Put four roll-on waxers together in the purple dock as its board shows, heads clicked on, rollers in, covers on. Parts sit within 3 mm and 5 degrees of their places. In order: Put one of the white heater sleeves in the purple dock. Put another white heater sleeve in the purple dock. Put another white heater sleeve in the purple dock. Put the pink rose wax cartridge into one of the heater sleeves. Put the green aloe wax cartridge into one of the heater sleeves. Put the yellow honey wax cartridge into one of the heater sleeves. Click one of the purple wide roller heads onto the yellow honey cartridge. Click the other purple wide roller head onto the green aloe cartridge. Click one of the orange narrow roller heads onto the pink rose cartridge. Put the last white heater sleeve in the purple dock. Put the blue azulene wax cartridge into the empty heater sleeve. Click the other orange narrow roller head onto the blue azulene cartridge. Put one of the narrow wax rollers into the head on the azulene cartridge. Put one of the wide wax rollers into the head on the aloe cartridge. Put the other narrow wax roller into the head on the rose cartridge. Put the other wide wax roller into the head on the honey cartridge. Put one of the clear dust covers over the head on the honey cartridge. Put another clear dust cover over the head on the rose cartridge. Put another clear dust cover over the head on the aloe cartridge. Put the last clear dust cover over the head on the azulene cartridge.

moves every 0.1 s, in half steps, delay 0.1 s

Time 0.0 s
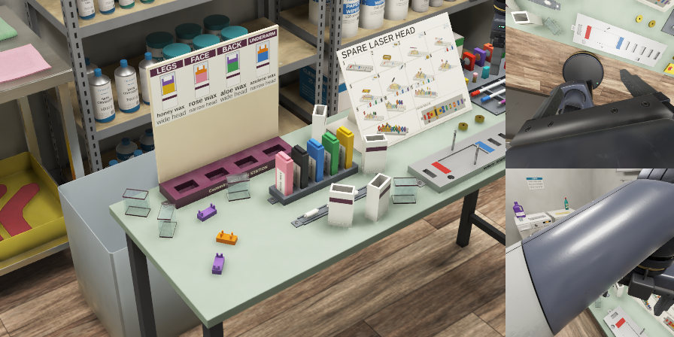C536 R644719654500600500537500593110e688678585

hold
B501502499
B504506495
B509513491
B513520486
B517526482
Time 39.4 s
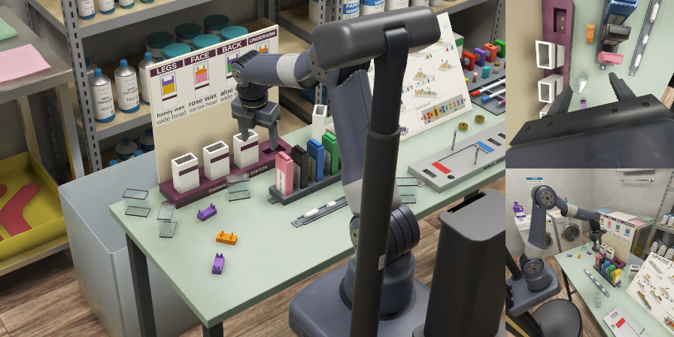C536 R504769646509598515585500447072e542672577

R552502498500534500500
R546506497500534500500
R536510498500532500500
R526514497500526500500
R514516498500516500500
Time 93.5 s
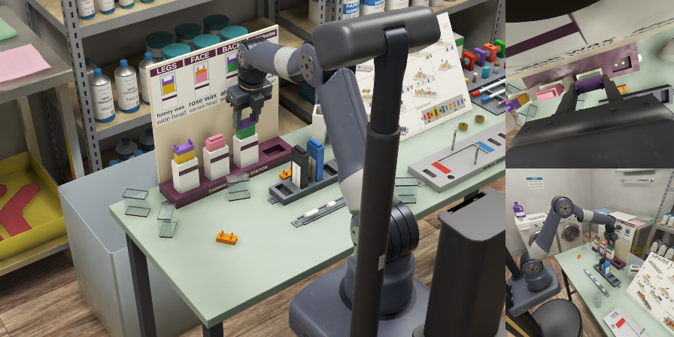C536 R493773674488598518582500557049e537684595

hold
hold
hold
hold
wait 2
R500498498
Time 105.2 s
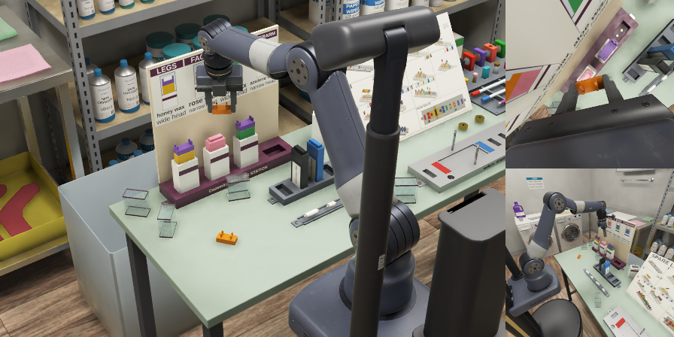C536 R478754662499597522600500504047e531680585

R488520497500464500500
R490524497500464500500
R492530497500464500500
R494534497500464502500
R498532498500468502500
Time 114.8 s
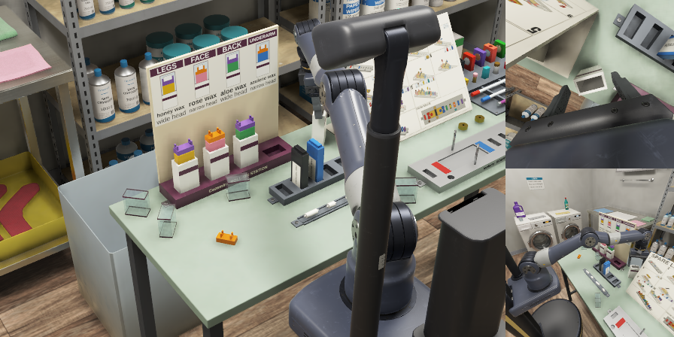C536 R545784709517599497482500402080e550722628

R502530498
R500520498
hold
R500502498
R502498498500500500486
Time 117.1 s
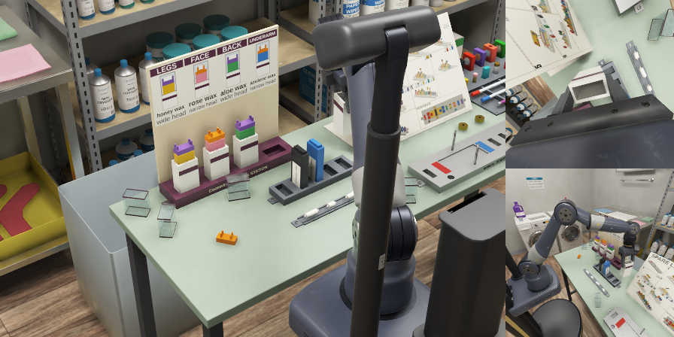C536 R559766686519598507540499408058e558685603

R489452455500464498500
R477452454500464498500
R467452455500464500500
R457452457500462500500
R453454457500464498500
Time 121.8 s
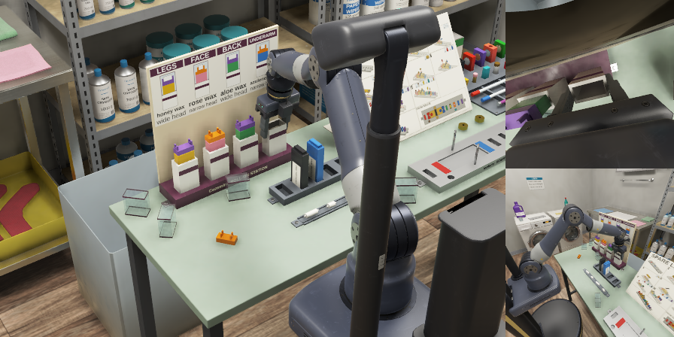C536 R512788688490599514582500557058e543693608

hold
hold
hold
hold
R500482500
R502466498
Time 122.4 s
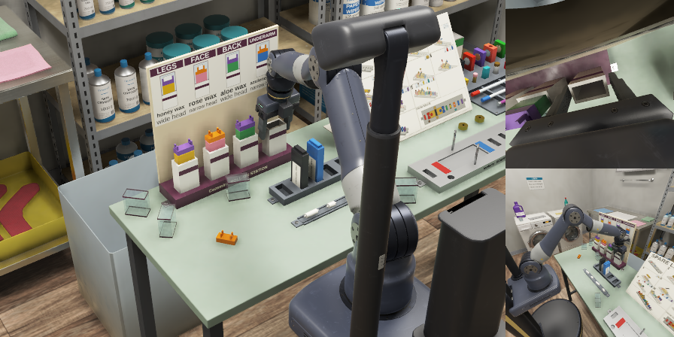C536 R512788688490599514582500557072e543693608

R503456494500496500500
R507460489500488500500
R512468485500478500500
R517478476500468500500
R521482471500464500500
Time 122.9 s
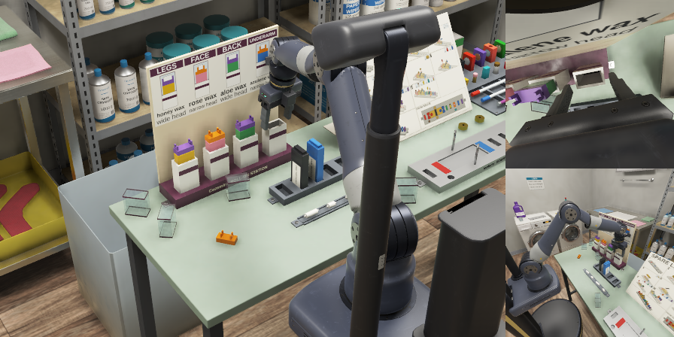C536 R513779685489599513574500567072e545689605

R521482471500462500500
R523484473500462500500
R523486473500462500500
R523486473500464500500
R525486473500464500500
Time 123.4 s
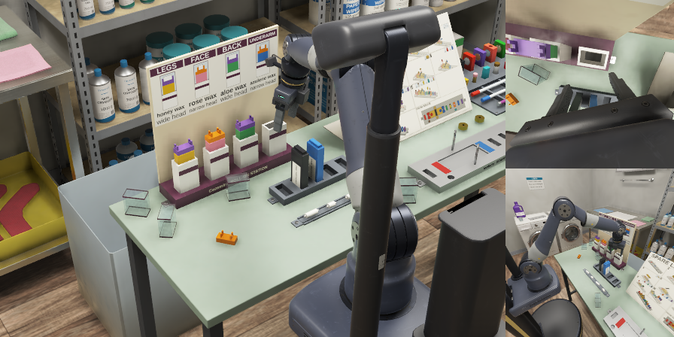C536 R519775678485599508546500589072e549684600

R527488473500462500500
R525488473500462500500
R525488473500464500500
R527488473500464500500
R527490473500464500500
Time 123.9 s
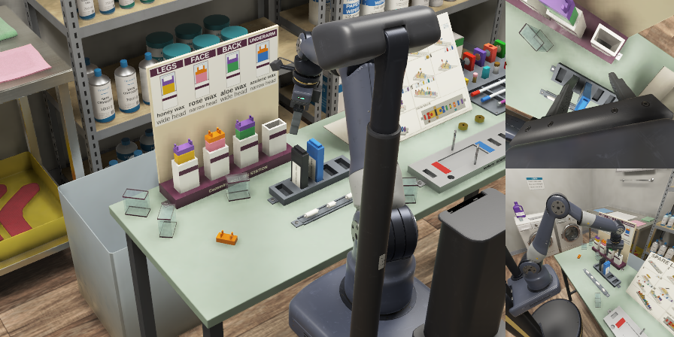C536 R526772671483598502512500599072e553680595

R525490473500464500500
R525492475500462500500
R526494477500462500500
R524496477500464500500
R522498477500464500500
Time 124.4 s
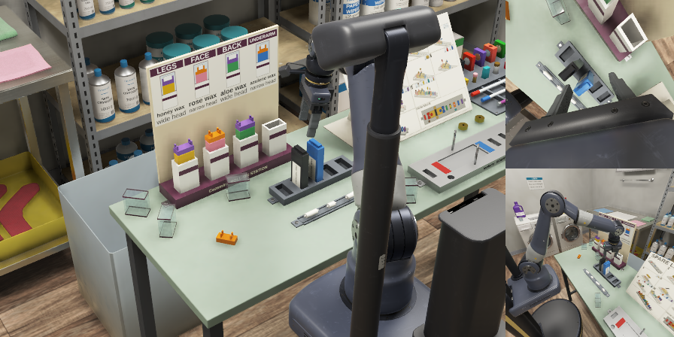C536 R533770664483598496477500597072e556677592

R520502480500464500500
R518506482500464500500
R515508486500468498500
R511510491500474498500
R505512493500482500500
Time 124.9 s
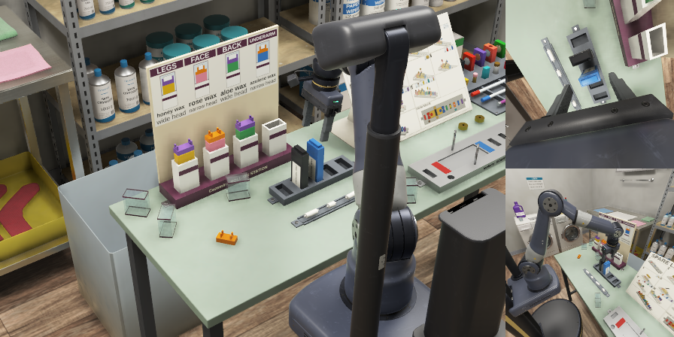C536 R537771660486599491447500585072e558676590

R502512498500492500500
R502510498500498500500
R502506498
hold
R500500500
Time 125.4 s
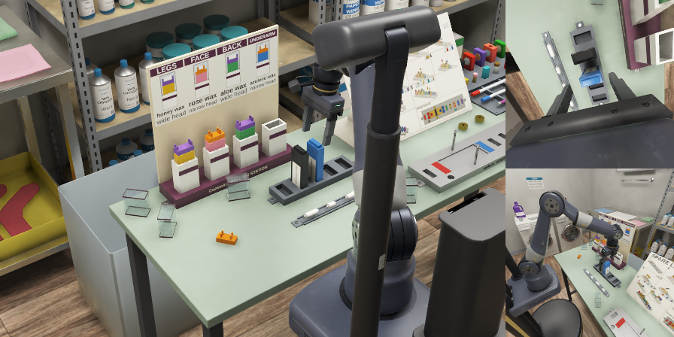C536 R538774659486599490442500581072e558677592

hold
hold
R500510498
R502524500500502500500
R502536500
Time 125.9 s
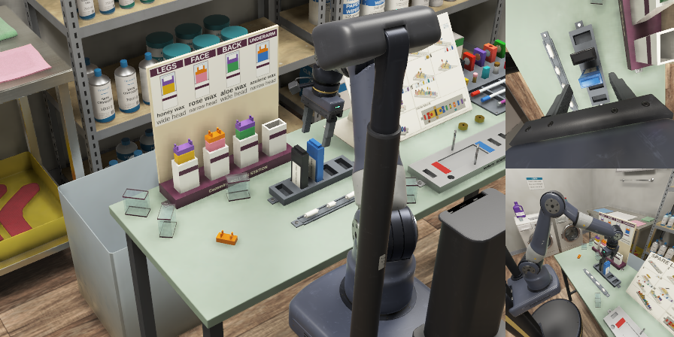C536 R538776659486599490442500581072e558677592

R500540500500502500481
R500534498
R502524498
R502510500
hold
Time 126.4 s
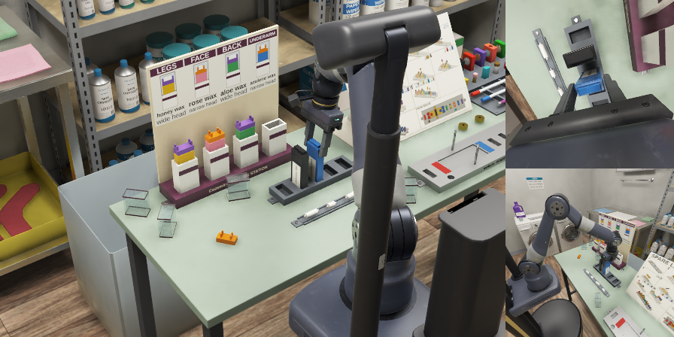C536 R538784659486599490443500582053e557680596

hold
R500498498500500500487
hold
hold
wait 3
R502484500500500500490
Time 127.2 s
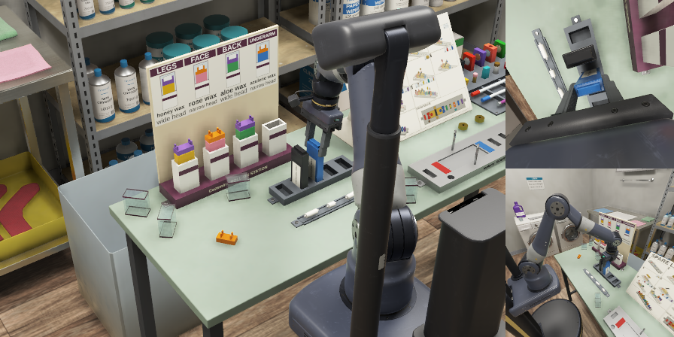C536 R538784659486599490443500582047e557680596

R502468500
R500454498500508502500
R500448498500518502500
R500444500500528502500
R500442500500534504500
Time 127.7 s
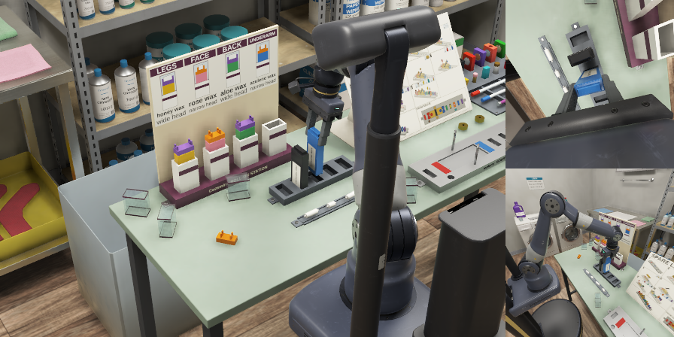C536 R538774659484598492451500587047e558677592

R498440500500536504500
R498442500500536504500
R498446502500536504500
R496446504500536504500
R493450507502536502500
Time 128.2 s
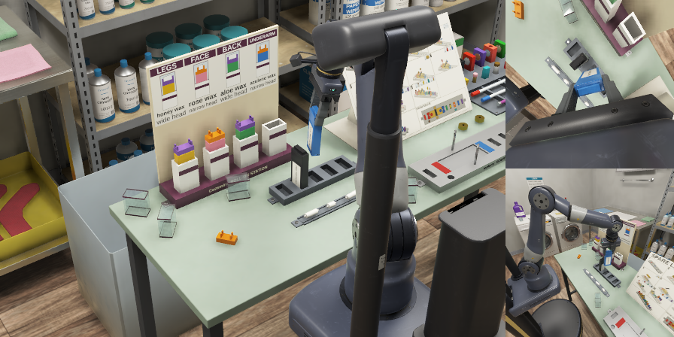C536 R537759660479598498483498599047e560672584

R491454507502534502500
R487458510502536504500
R485464514502536504500
R480470518502536504500
R476476519502534502500
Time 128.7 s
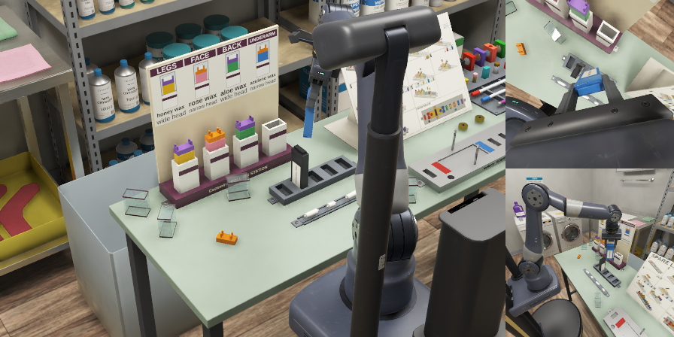C536 R534748663478597508517496598047e560670578

R470484523502536502500
R465492528502536502500
R461500531504536504500
R459504533504536504500
R462508535502536502500
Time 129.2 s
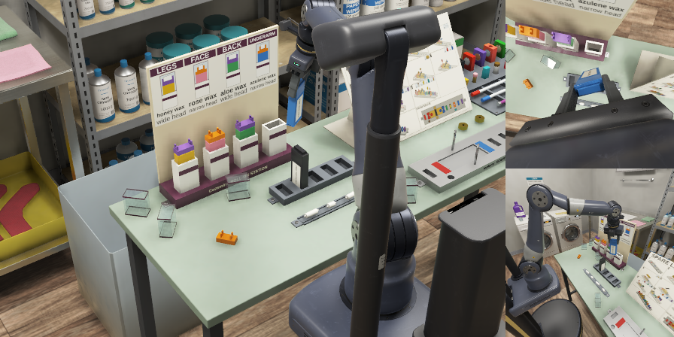C536 R524745671480596518550494587047e556671580

R462510537502536502500
R464514538504534502500
R468516536504534502500
R475516531504530500500
R479514527504526500500
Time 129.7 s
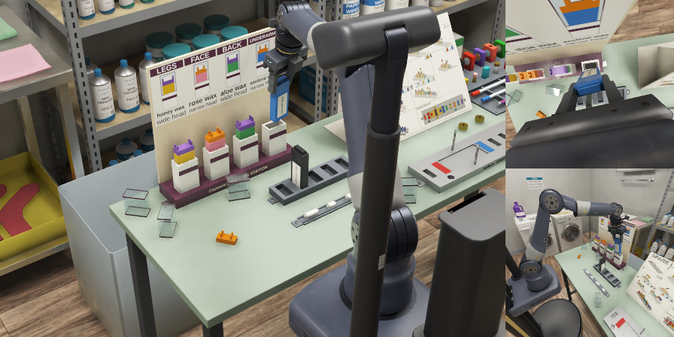C536 R514749681486596526575493565047e550676588

R488512517502516502500
R497510508500508502500
R500508502500504500500
hold
R500500498
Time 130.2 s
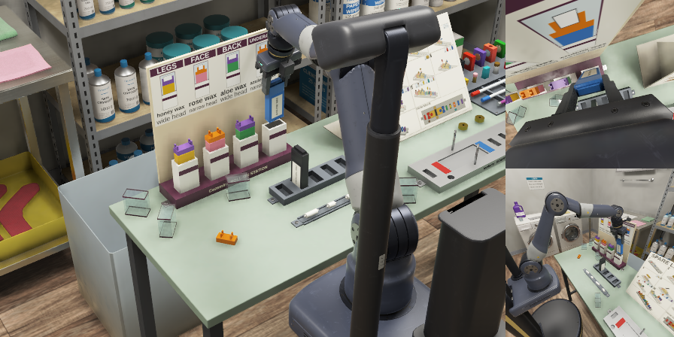C536 R512752685490595528582492556047e547678591

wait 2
R502510498
R504518496
R504516496
R502510496
R500504496
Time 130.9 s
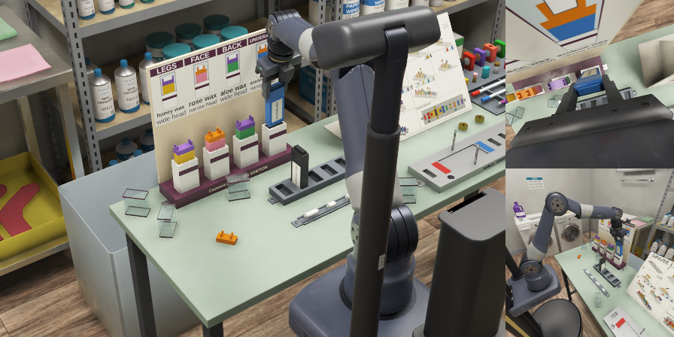C536 R512755684490595528582492557047e547679592

R500502496496500500500
R500504502488500499500
R501508512482500500500
R502510516484500500500
R502514514486500500500
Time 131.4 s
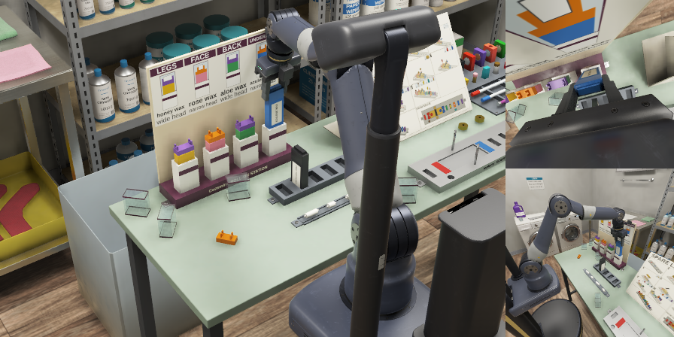C536 R512757685490597521582496557047e546682596

R501524508
R502536502
R502548498
R502558498
R502562500
